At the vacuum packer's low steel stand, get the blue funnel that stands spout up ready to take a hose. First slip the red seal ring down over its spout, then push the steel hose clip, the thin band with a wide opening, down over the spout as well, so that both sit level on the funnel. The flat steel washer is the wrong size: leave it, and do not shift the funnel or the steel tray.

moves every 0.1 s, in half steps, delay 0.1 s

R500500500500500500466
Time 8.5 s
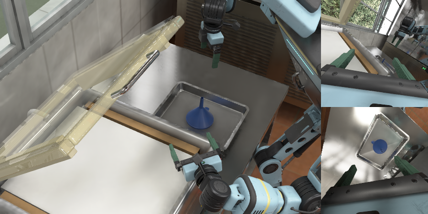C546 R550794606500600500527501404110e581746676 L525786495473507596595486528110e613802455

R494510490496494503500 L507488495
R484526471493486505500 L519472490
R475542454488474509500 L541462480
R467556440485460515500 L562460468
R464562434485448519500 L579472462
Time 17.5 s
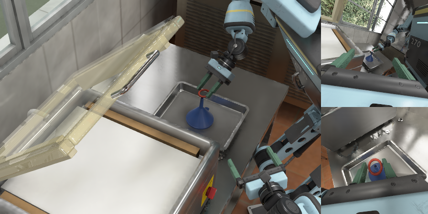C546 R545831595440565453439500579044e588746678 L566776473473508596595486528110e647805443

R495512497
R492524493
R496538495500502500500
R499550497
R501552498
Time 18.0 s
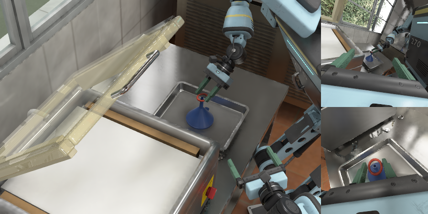C546 R544836594439565454439500579044e588751677 L566776473473508596595486528110e647805443

R502548501
R502538501
R500528500
R500518500
R500510500
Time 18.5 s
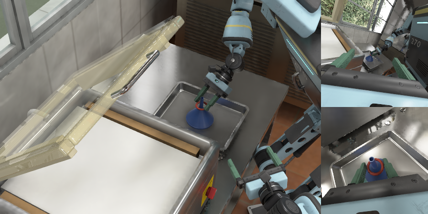C546 R544848594439565454439500579049e589760674 L566776473473508596595486528110e647805443

R500504500500500500493
R500500500500500500504
hold
hold
hold
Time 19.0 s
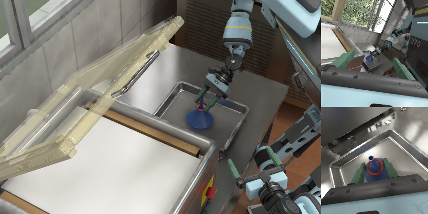C546 R544849594439565454439500579050e589761674 L566776473473508596595486528110e647805443

hold
R500502500
R498504499
R498506499
R498506499
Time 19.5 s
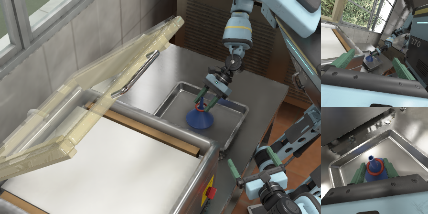C546 R544849594439565454439500579050e589761674 L566776473473508596595486528110e647805443

R500508500
R500508500
R500506500
R500504500
R500504500
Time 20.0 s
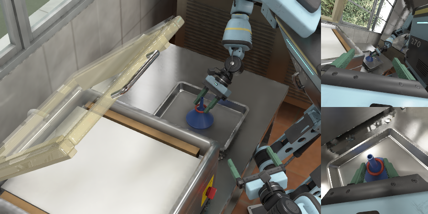C546 R544851594439565454439500579050e590763673 L566776473473507596595486528110e647805443

R500506500
R500506500
R500500500
hold
hold
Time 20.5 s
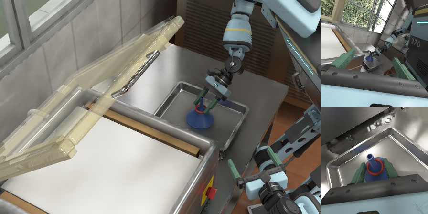C546 R544852594439564454439500579050e590763673 L566776473473508596595486528110e647805443

hold
hold
hold
R500500500500500500511
hold
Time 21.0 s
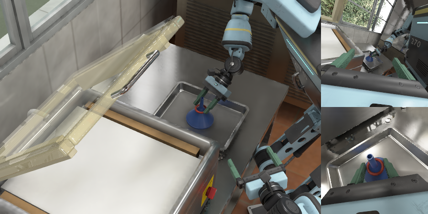C546 R544852594439565454439500579052e590763673 L566776473473508596595486528110e647805443

hold
hold
R500496500
R500476500
R499450502
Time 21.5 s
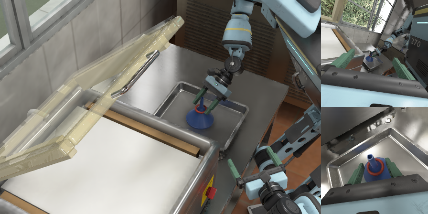C546 R544851594439565454439500579061e590763673 L566776473473508596595486528110e647805443

R497422501
R491408500
R470416492497498501500
R448434482495498504500
R425462470493498508500
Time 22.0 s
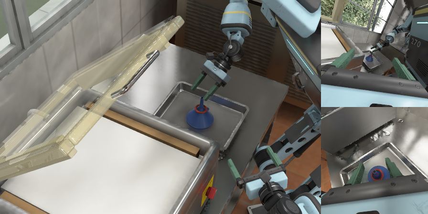C546 R540830593439564453439500579061e587748677 L567776473473507596595486528110e647805443

R407484457490498510500
R400494449488498514500
R402496445487498515500
R401496447488496514500
R401498456489496512500
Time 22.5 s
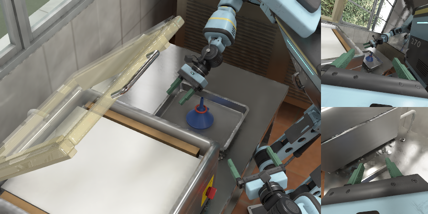C546 R514826580434551445437501578061e581759672 L566776473473508596595486528110e647805443

R397498467490498510500
R394498480493498508500
R393498495498496503500
R394500509502496501500
R395500519504496497500
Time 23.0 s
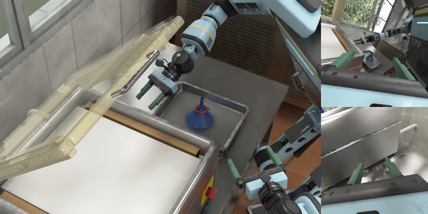C546 R488825575432543440434502575061e570769660 L566776473473508596595486528110e647805443

R398500527505498496500
R396498531507498495500
R397498529507498495500
R398492523505498496500
R406494516504498497500
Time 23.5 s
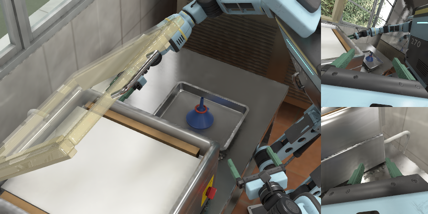C546 R456824583436548440432501574061e552761648 L566776473473508596595486528110e647805443

R415492508
R427492500
R440488496
R455486498
R472490500
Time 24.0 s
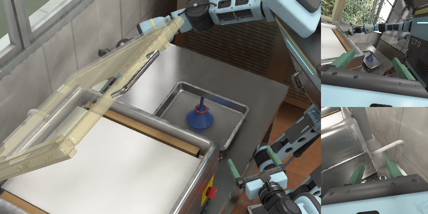C546 R435821584437548440431501573061e540761626 L566776473473508596595486528110e647805443

R488496500
hold
hold
hold
R500502500
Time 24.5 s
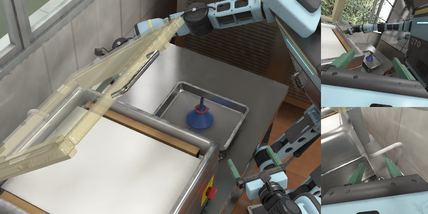C546 R433820584436548440432500573061e538761619 L566776473473508596595486528110e647805443

R500510500501500498500e499510497 L500508500e511500485
R502524501e501524503 L500520500e519502470
R502536501e500538512 L500532500501500498500e521512463
R500544500e500546512 L500540500e520520465
R500552500e501552503 L502548501e519522470
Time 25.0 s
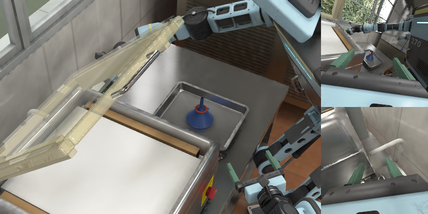C546 R433826584437549440432500573061e538766619 L567781473473508596595485528110e650806438

R499548502e499550502 L500548500e515524477
R500540500e500544509 L500542500e509526480
R500538500e500540512 L500538500e508526482
R499540502e500542509 L500538500e507526483
R498540499e501544507 L498540499e504526484
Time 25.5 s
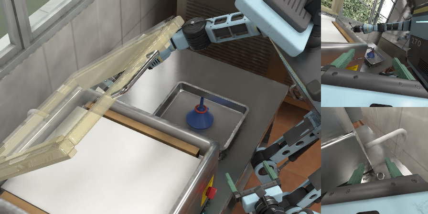C546 R433839584437549440432500573061e538779621 L567794473473507596595485528110e654813432

R498536499e500540512 L498538499e503528486
R500536500e499540513 L500538500e505528487
R499538502e499542511 L502538501e505526487
R500542500e501546507 L500542500e506526485
R500540500e500544509 L500540500e503526486
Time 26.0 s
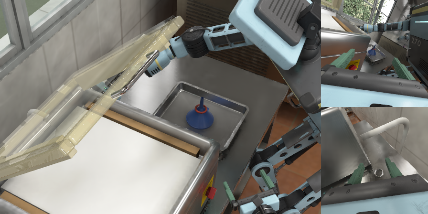C546 R433850584437549440432500573061e538791624 L567805473473508596595485528110e655820428

R500538500e500542512 L500538500e503526486
R497534501e499542513 L500538500e503526483
R500536500e500544516 L500538500e504526481
R498530499e500542521 L500532500e502524480
R500520500e501534519 L500522500499500502500e500516479
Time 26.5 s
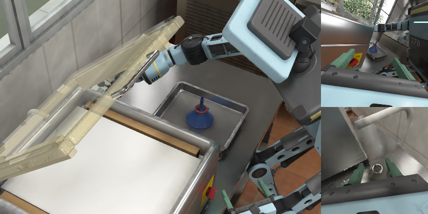C546 R433860584437549440432500573061e538803627 L566815473473507596595485528110e656828423

R500506500499500502500e502518513 Le501500482
R500498500e501506503
hold
hold
hold
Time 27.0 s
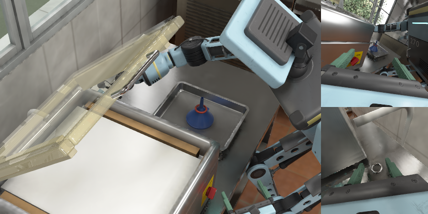C546 R433861584436549440432500573061e539808630 L566817473473508596595486528110e657829420

hold
R498504499
R497508498 L500500500
R497510498
R497512496
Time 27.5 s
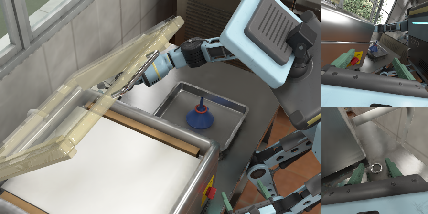C546 R432862584436549440432500573061e538808629 L566817473473508596595486528110e657829420

R497512496
R497510498
R498510499500502500500
R498512499
R498510499
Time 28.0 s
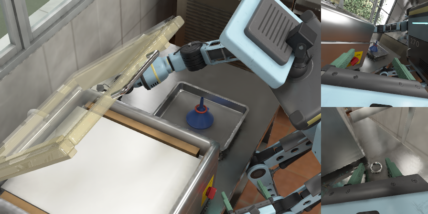C546 R432865583436549441432500573061e538810625 L566817473473508596595486528110e657829420

R500510500
R500510500
R500500500
hold
hold
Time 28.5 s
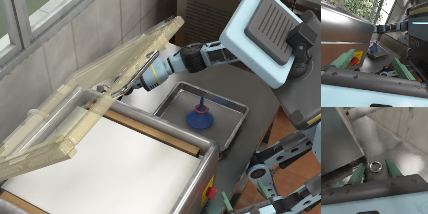C546 R431866583436548441432500573062e538811623 L566817473473508596595486528110e657829420

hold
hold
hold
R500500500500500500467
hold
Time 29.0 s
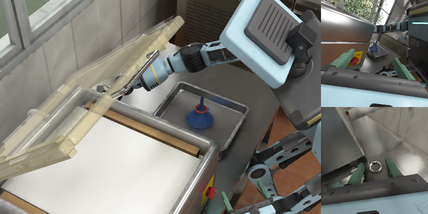C546 R431866583436549441432500573061e538810624 L566817473473508596595486528110e657829420

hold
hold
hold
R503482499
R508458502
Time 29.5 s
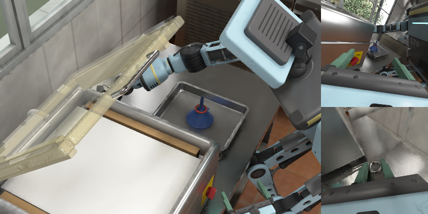C546 R432866583436549441432500573037e538810624 L566817473473508596595486528110e657829420

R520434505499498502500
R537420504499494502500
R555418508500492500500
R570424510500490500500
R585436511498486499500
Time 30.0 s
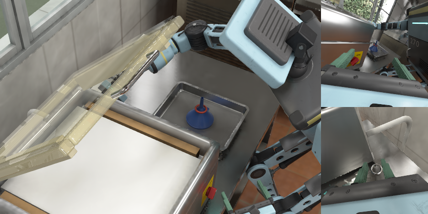C546 R442847584438549439430500571038e542798644 L566817473473508596595486528110e657829420

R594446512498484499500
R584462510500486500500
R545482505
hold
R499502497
